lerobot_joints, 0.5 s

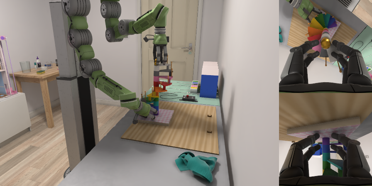R joints 23 1 12 61 85 -105 -164, 467 -146 831, 20 76 -61, -97 26 0, 30, tips 18 -23 147, 18 23 147, -18 23 147, -18 -23 147. L joints -33 11 83 15 54 -141 25, 500 -71 1124, 0 0 -100, -47 88 0, 34, tips 19 25 147, 18 -25 146, -18 -25 147, -18 25 146. Torso joints 837. Base. Camera 762 -1156 1310, -32 89 -31, 94 33 -1
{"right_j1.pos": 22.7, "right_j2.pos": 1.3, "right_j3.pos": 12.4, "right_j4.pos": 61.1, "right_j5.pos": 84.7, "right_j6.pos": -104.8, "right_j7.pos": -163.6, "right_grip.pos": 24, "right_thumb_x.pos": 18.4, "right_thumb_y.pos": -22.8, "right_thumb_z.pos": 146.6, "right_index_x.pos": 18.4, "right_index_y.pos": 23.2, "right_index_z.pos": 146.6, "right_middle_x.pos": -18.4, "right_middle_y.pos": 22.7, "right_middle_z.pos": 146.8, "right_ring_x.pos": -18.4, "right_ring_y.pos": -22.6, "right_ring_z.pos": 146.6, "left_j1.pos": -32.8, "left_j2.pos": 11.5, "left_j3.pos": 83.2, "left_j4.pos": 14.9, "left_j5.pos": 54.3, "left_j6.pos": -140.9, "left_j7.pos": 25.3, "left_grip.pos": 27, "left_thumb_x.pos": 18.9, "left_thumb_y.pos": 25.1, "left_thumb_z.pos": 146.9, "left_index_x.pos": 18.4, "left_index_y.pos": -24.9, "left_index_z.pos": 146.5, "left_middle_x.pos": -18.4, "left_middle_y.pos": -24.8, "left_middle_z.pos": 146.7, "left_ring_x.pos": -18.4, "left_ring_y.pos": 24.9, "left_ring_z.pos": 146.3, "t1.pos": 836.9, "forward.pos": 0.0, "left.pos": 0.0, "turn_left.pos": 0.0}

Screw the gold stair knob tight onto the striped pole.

{"right_j1.pos": 22.6, "right_j2.pos": 1.5, "right_j3.pos": 12.0, "right_j4.pos": 60.6, "right_j5.pos": 84.4, "right_j6.pos": -104.2, "right_j7.pos": -164.5, "right_grip.pos": 12, "right_thumb_x.pos": 18.8, "right_thumb_y.pos": -23.3, "right_thumb_z.pos": 147.0, "right_index_x.pos": 18.4, "right_index_y.pos": 18.4, "right_index_z.pos": 146.3, "right_middle_x.pos": -18.4, "right_middle_y.pos": 23.0, "right_middle_z.pos": 146.9, "right_ring_x.pos": -18.4, "right_ring_y.pos": -23.0, "right_ring_z.pos": 146.7, "left_j1.pos": -32.8, "left_j2.pos": 5.9, "left_j3.pos": 88.1, "left_j4.pos": 16.7, "left_j5.pos": 56.5, "left_j6.pos": -143.8, "left_j7.pos": 91.0, "left_grip.pos": 27, "left_thumb_x.pos": 18.9, "left_thumb_y.pos": 25.1, "left_thumb_z.pos": 146.4, "left_index_x.pos": 18.4, "left_index_y.pos": -25.2, "left_index_z.pos": 146.5, "left_middle_x.pos": -18.4, "left_middle_y.pos": -24.2, "left_middle_z.pos": 146.9, "left_ring_x.pos": -18.4, "left_ring_y.pos": 25.0, "left_ring_z.pos": 146.2, "t1.pos": 834.6, "forward.pos": 0.0, "left.pos": -0.1, "turn_left.pos": 0.0}
